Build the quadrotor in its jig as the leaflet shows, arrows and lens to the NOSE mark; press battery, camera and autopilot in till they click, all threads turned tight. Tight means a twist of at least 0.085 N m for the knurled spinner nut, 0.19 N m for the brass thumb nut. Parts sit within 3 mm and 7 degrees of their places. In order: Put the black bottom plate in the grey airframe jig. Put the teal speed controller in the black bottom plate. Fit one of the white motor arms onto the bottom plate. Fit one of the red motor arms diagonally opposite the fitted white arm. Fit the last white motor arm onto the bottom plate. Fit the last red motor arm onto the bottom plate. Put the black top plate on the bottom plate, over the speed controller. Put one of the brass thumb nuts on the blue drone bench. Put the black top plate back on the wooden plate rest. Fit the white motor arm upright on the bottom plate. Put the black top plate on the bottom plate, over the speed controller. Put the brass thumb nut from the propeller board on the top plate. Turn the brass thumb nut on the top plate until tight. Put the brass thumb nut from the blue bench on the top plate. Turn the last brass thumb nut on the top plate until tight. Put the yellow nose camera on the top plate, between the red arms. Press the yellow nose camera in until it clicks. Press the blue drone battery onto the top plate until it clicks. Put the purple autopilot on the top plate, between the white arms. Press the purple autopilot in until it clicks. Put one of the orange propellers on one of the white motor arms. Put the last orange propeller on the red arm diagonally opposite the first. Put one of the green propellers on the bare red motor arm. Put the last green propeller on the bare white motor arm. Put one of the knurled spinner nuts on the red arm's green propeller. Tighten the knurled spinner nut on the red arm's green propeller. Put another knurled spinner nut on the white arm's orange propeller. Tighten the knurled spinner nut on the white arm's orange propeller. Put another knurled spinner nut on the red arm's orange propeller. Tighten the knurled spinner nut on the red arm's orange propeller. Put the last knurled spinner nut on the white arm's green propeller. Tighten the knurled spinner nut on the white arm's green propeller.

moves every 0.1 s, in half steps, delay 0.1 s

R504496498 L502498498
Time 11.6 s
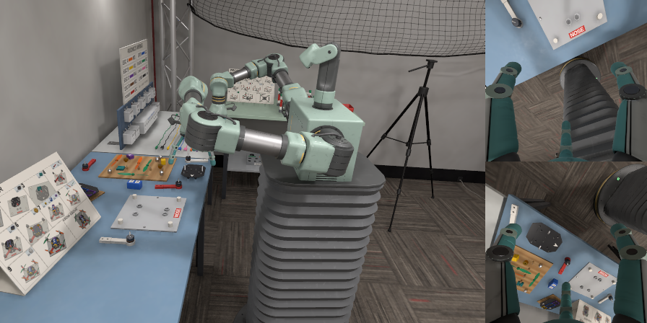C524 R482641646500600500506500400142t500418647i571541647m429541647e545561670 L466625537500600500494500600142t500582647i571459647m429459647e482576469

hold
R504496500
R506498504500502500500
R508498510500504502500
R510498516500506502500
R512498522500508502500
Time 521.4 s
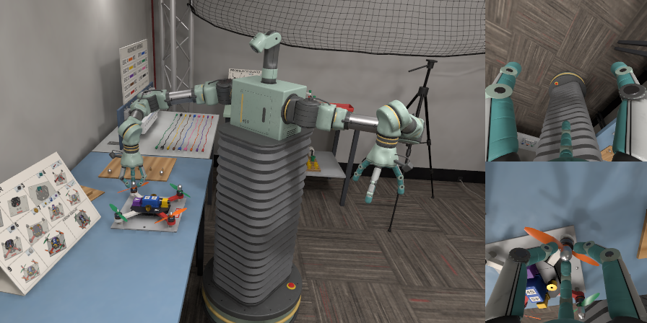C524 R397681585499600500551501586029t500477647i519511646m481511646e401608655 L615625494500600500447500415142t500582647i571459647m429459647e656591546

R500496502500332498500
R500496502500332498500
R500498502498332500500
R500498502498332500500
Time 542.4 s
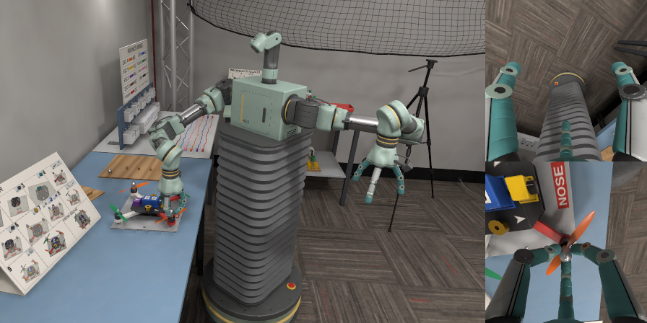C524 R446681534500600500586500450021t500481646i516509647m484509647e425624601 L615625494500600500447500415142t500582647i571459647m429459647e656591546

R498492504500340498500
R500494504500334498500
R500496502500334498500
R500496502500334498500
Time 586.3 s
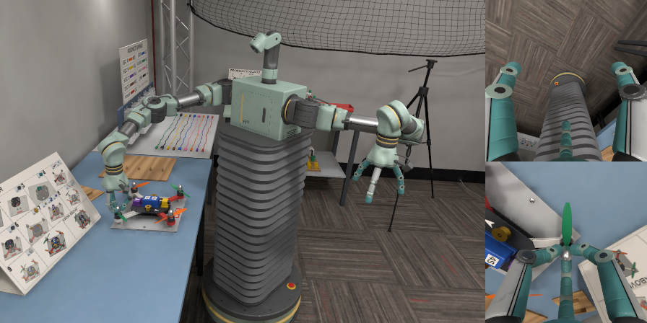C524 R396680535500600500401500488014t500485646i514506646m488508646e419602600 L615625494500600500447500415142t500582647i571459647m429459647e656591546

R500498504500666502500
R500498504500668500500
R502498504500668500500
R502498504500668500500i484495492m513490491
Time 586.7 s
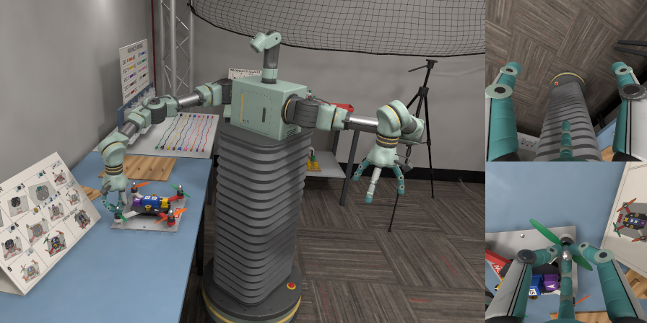C524 R396680535500600500434500575014t500485646i513506646m488508646e419603600 L615625494500600500447500415142t500582647i571459647m429459647e656591546

R502498504500668500500
R502498504500668500500
R502498504500668500500
R502498504500668500500e506518494
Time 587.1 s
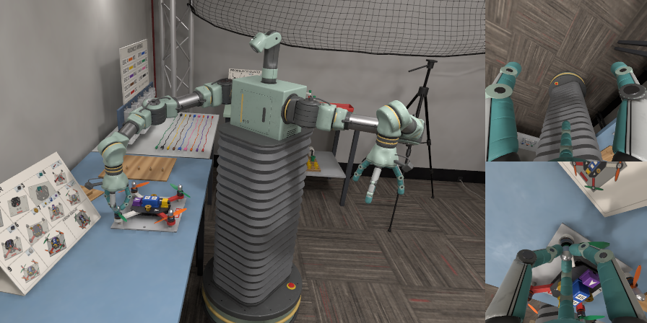C524 R396681535500600500518500598014t500486646i513507646m488508646e419604600 L615625494500600500447500415142t500582647i571459647m429459647e656591546

R502498504500668500500
R502498504500668500500m513489492
R502496504500668500500
R502498504500668500500
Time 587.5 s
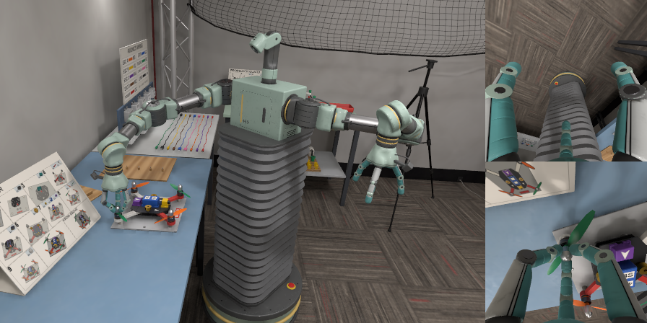C524 R396681535500600500588500548014t500485646i513507646m487508646e419606600 L615625494500600500447500415142t500582647i571459647m429459647e656591546

R502498504500668500500
R502498504500668500500
R502498504500668500500
R502498502500668500500
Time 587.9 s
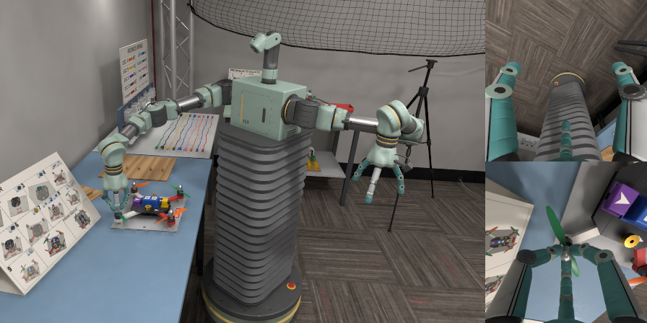C524 R396681535500600500592500461014t500485646i513507646m487508646e419608601 L615625494500600500447500415142t500582647i571459647m429459647e656591546

R502498502500668500500
R500498502500668500500t500509496i488496494m510491494
R500498504498668500500t500503498i496499498m504497498
R500498504498652500500t500499500i501500500m499500500
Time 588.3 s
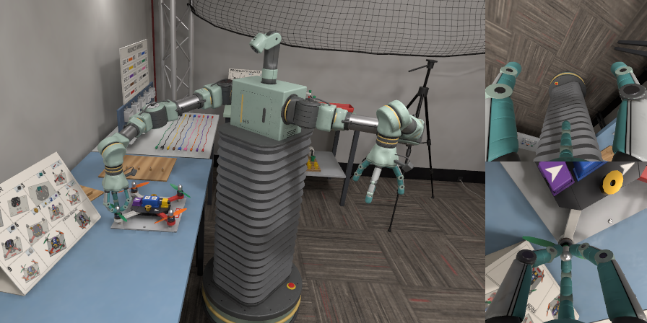C524 R396681535500600500527500404014t500485646i513507646m487508646e420609601 L615625494500600500447500415142t500582647i571459647m429459647e656591546

R500498504498568500500t500498500i502501500m498501500
R500498504500472500500t500497500i502502500m497502500
R500496504500390500500t500496500i503503500m496502500
R500494504500350500500t500495500i504504500m495502500
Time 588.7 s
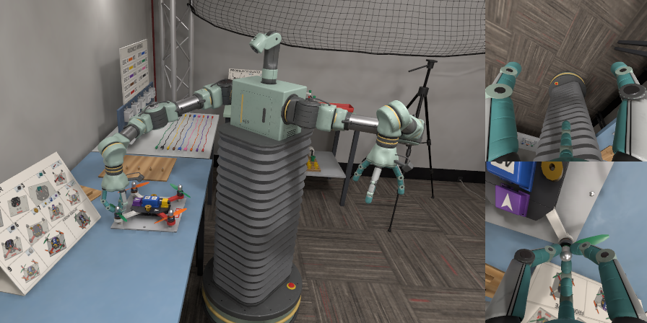C524 R396681535500600500494500400020t500482647i516508646m485509646e419609601 L615625494500600500447500415142t500582647i571459647m429459647e656591546

R502494504500336500500t500496500
R502496504500332500500
R502496502500332500500
R500498502500332500500
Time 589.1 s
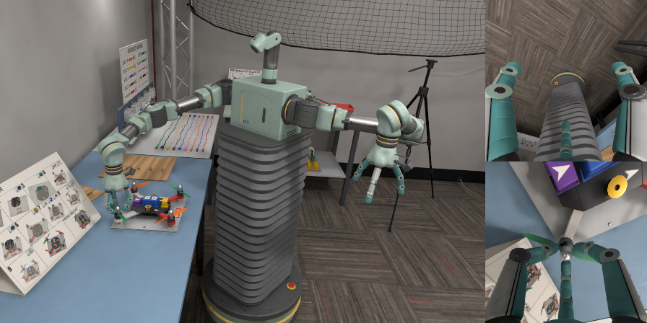C524 R396681535500600500572500430029t500478647i519511646m480511646e419607601 L615625494500600500447500415142t500582647i571459647m429459647e656591546

R500498502500332500500
R500498504500332500500
R502496504500332500500
R500496504500332500500
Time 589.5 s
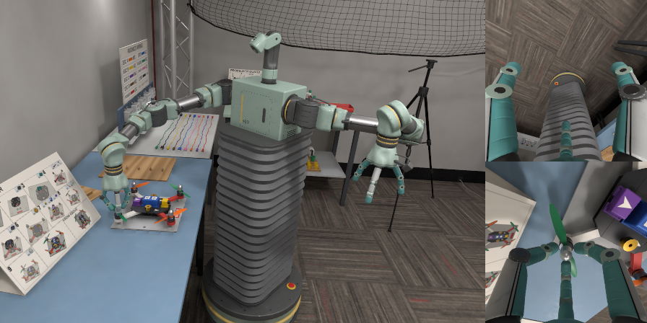C524 R396681535500600501599500512029t500477647i519511646m480511646e420606600 L615625494500600500447500415142t500582647i571459647m429459647e656591546

R500496504500332500500
R500498504500332500500
R500498504500332500500
R502498504500332500500
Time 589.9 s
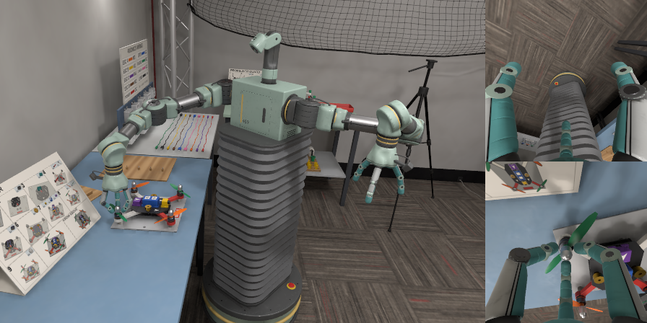C524 R396680535500600501552500585029t500477647i519511646m480511646e420604600 L615625494500600500447500415142t500582647i571459647m429459647e656591546

R502496504500332500500
R502496504500332500500
R500496504500332500500
R500498504500334498500
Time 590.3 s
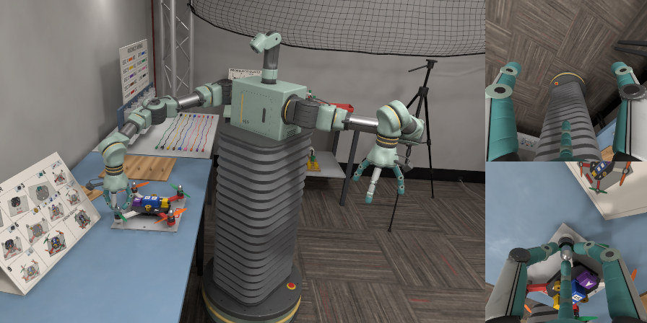C524 R396680535499600500466499594029t500477647i519511646m480511646e419603600 L615625494500600500447500415142t500582647i571459647m429459647e656591546

R500498504500334498500
R500498504500332500500t500504500i498498500m503498500
R500498504498332500500t500505500i497498500m504498500
R502498504500340500500t500505500m504498500
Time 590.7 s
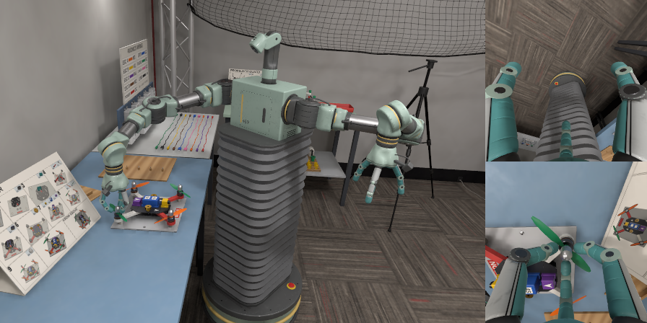C524 R396681535499600500405499532026t500479647i519511646m481510647e419602600 L615625494500600500447500415142t500582647i571459647m429459647e656591546

R502496506500382500500t500505500i497498500m504498500
R502496504500430500500t500505500i497498500m504498500
Rt500505500i497498500m504498500
Rt500500499i496498501m500500499
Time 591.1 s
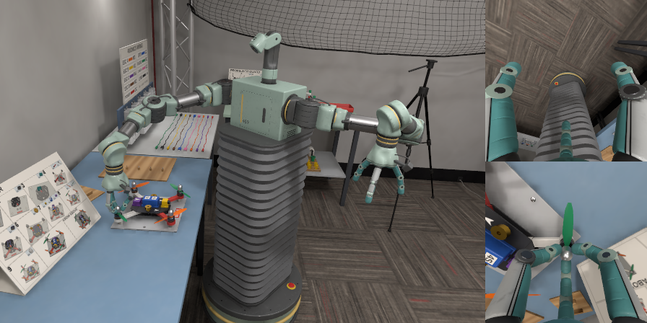C524 R396680535500600500404499471017t500485647i515509646m485508647e419601600 L615625494500600500447500415142t500582647i571459647m429459647e656591546

Rt500503498i498499499m503498498
Rt500508496i493496496m510495495
R500498504500528500500t500511496i490494494m513493494
R500496504500574500500
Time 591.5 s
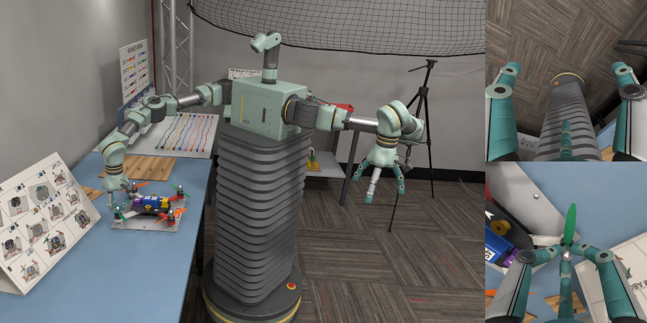C524 R396681535500600500405500470015t500485646i514508646m486508646e419602600 L615625494500600500447500415142t500582647i571459647m429459647e656591546

R500496504500622500500
R500496502500652500500t500510495i489495494e508512496
R500498502500664500500
R500498502500666500500t500511494i487494493m512492493
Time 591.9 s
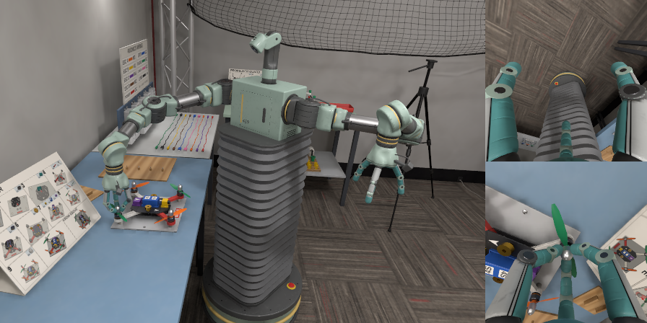C524 R396681535500600500404500529014t500486647i514507646m487508646e419603600 L615625494500600500447500415142t500582647i571459647m429459647e656591546

R498498504500668502500t500512494i486493492m514491492
R498496504500668502500i485492492
R498496504500668502500t500512494i485492491
R500496504500668500500
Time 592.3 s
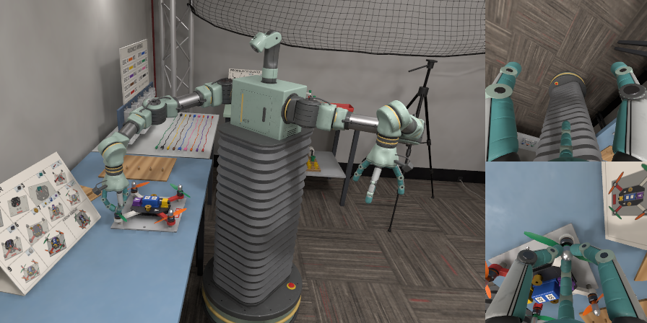C524 R396681535500600501463499593014t500486646i514507646m487508646e420604599 L615625494500600500447500415142t500582647i571459647m429459647e656591546

R500496504500668500500
R500498506500668500500
R500498506500652500500
R500496506500626502500
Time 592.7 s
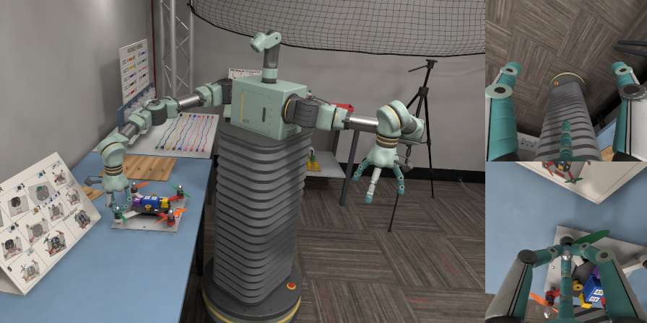C524 R396681535500600501549499587014t500486646i514507646m487508646e420605599 L615625494500600500447500415142t500582647i571459647m429459647e656591546

R502496506500598500500
R502496504500582500500
R502496504500574500500
R502496504500572500500
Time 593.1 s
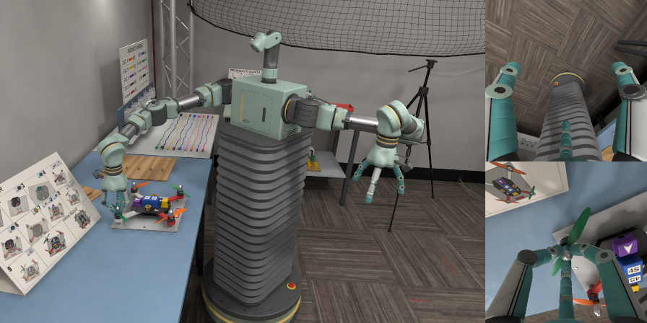C524 R396681535500600500588500548014t500486646i514507646m487507646e420605600 L615625494500600500447500415142t500582647i571459647m429459647e656591546

R502496504500572500500t500508496i490495495m510494495
R502496504500572500500
R502496504500572500500e506514496
R502496504500572500500i489495494
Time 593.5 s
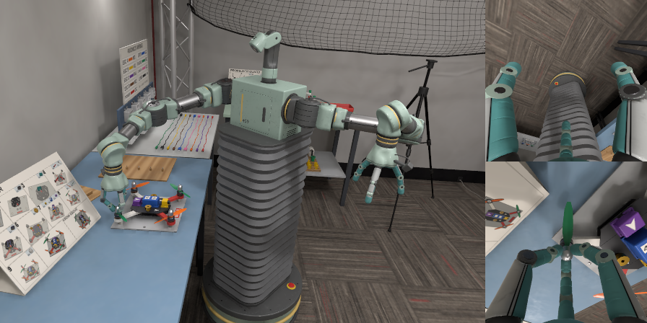C524 R396681535500600500599500516014t500486646i514507646m487508646e420606600 L615625494500600500447500415142t500582647i571459647m429459647e656591546

R502498506500570500500
R502496506500570500500
R502496504500570500500
R502496504500572500500t500510495i487495493m510491494
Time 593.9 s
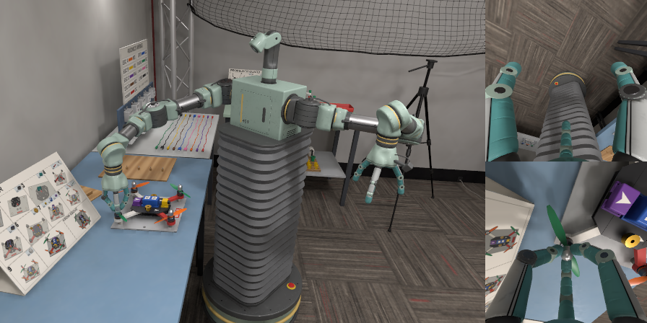C524 R396681535500600500596500474014t500486646i514507646m487508646e420608600 L615625494500600500447500415142t500582647i571459647m429459647e656591546

R502496504500572500500t500511495i485494492m511490493
R504496504500572500500t500512494i483494491m512488492
R504496504500564500500m511488492
R502496504500550500500i482496491
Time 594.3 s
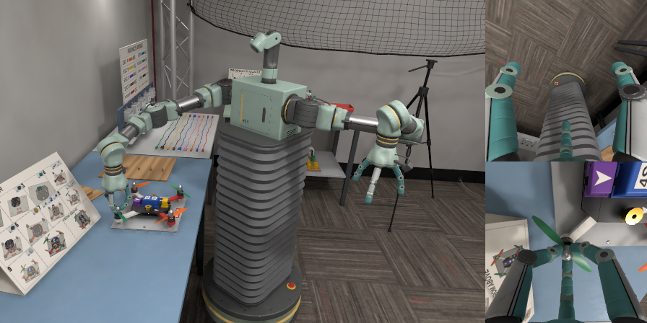C524 R396681535500600500580500440014t500486646i515505646m489509646e420608600 L615625494500600500447500415142t500582647i571459647m429459647e656591546

R502496504500538500500i482497491m510487492
R502496504500528500500
R502496504500526500500i482499491m509485492
R502496504498524500500
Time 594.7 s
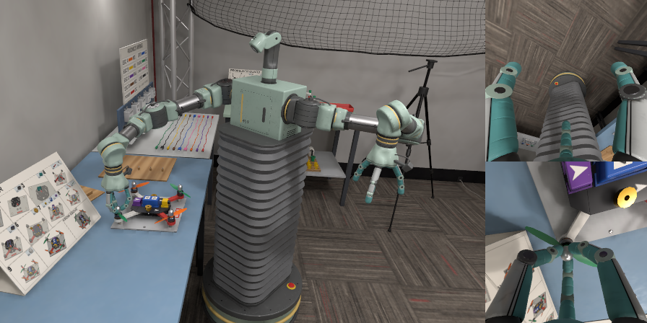C524 R396681535500600501566500425013t500486646i515504645m489510646e420608600 L615625494500600500447500415142t500582647i571459647m429459647e656591546

R500496504498524500500i481501492m509483492
R502496504500496500500
hold
Rt501512494i481502491m508482491
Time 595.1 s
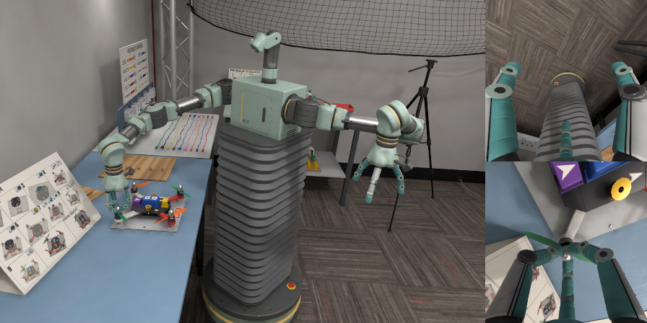C524 R396681535500600500559500420013t500486646i514504645m489510646e420609601 L615625494500600500447500415142t500582647i571459647m429459647e656591546

hold
hold
R500496500t501512494i481503492m509482491
R500496498
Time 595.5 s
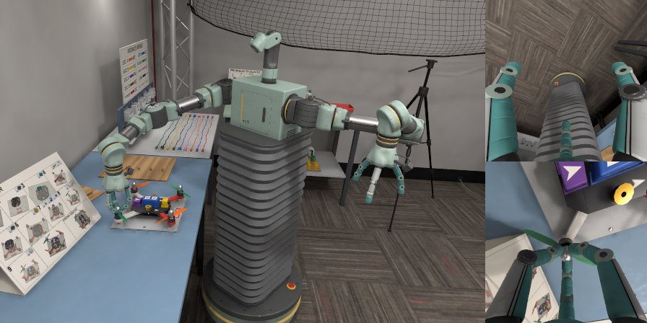C524 R396681535500600501563500422013t500486646i514504645m488509646e420609601 L615625494500600500447500415142t500582647i571459647m429459647e656591546

hold
hold
hold
hold
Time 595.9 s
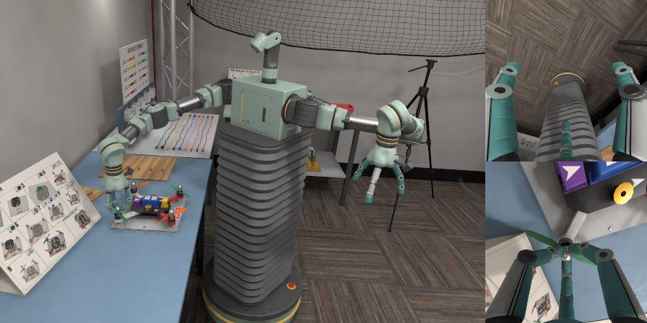C524 R396681535500600501563500422013t500486646i514505645m487508646e421609600 L615625494500600500447500415142t500582647i571459647m429459647e656591546

R502496500
hold
R502496498
hold
hold
hold
R500498502500500500500
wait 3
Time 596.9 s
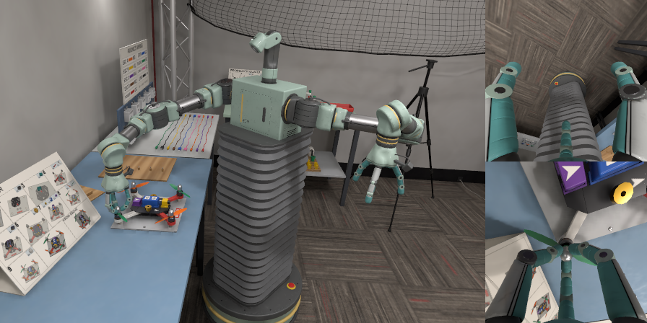C524 R396681535500600501563501423014t500486646i514505645m487508646e421609599 L615625494500600500447500415142t500582647i571459647m429459647e656591546

Rt501511495i484502493m509486493
Rt500505498i494500498m504494498
Rt500499500i501500500m499500500
R502498502t500498500i501501500m498501500
Rt500497500i502502500m497501500
R502498504t500497500i502503500m496502500
Rt500495499i503505500m496502500
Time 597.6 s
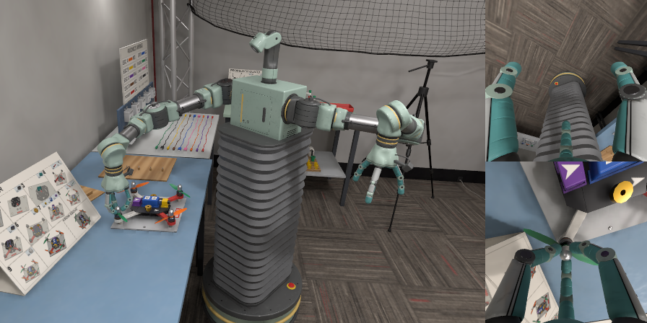C524 R396681534500600501563501422020t500482647i517506646m484510646e421609599 L615625494500600500447500415142t500582647i571459647m429459647e656591546

Rt500495499
Rt500497500i501503501
hold
Rm499500500
Ri500501500
hold
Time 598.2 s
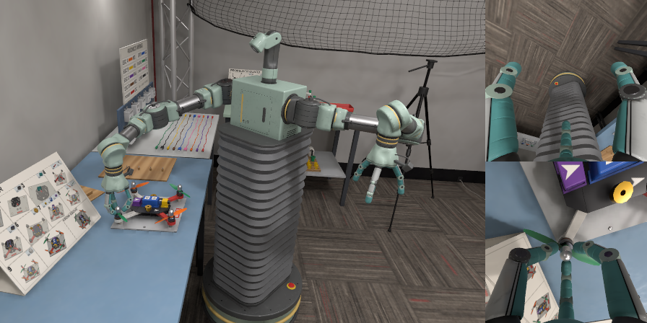C524 R396681535500600501563501422028t500478647i519511647m481511646e421609599 L615625494500600500447500415142t500582647i571459647m429459647e656591546

R502484502
R502470502t500498500i502502500m497501500
R504448508t500489500i510506500m490506500
R508432520t500481500i517510500m483510500
R515420548498500500500t500483500i516509500m485509500
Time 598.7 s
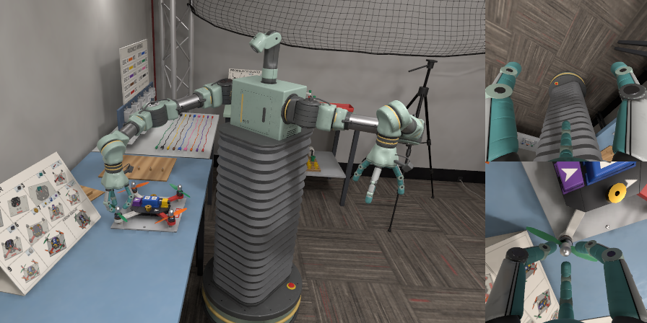C524 R397675535500600501563501422048t500467647i527516647m473516647e419605601 L615625494500600500447500415142t500582647i571459647m429459647e656591546

R527416576m490506500
R537412606t500496500i504502500
R545410627
R550406637
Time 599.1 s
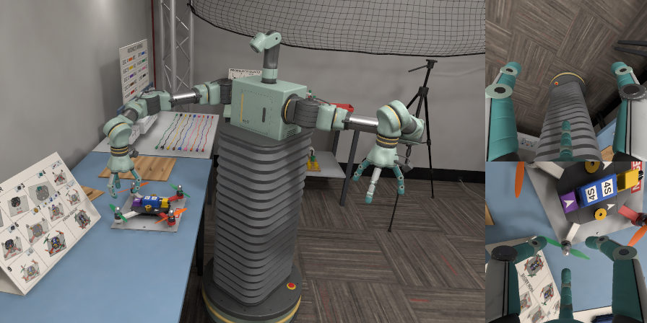C524 R401662548499600500563500422069t500457647i537521647m463521646e408597619 L615625494500600500447500415142t500582647i571459647m429459647e656591546

R550402639
R547400625
R537404600500502498500
R525420568
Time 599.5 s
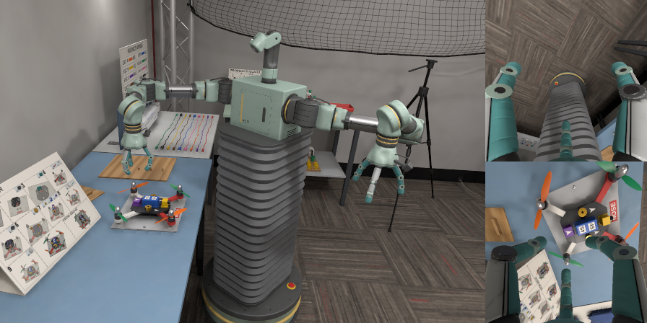C524 R408647567499600499563500422070t500457647i537521647m463521646e401589638 L615625494500600500447500415142t500582647i571459647m429459647e656591546

R514446538
R506470518
hold
hold
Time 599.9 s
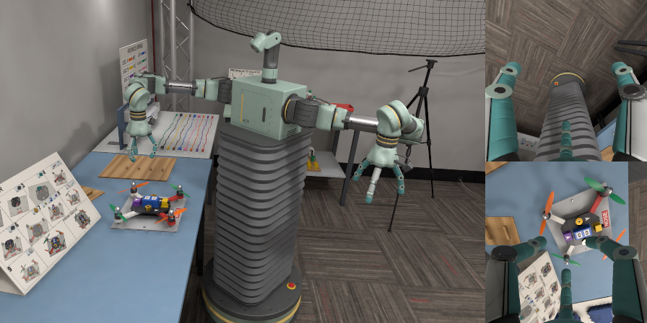C524 R410641572500600499562499422070t500457647i537521647m463521646e401586642 L615625494500600500447500415142t500582647i571459647m429459647e656591545

hold
hold
hold
hold
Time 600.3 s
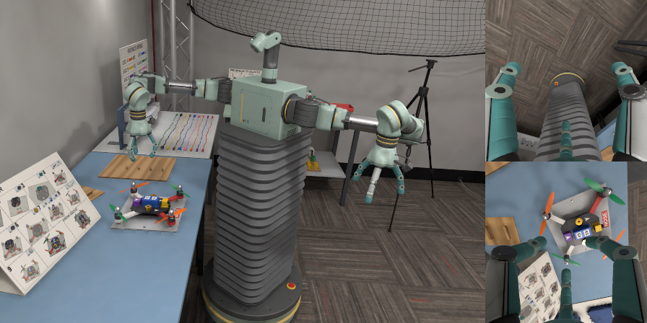C524 R410641572500600500562500422070t500457647i537521647m463521646e401586642 L615625494500600500447500415142t500582647i571459647m429459647e656591546

hold
hold
hold
hold
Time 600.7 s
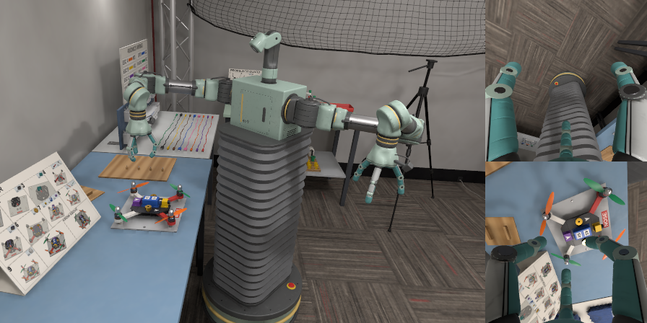C524 R410641572500600500562500422070t500457647i537521647m463521646e401586642 L615625494500600500447500415142t500582647i571459647m429459647e656591546

done
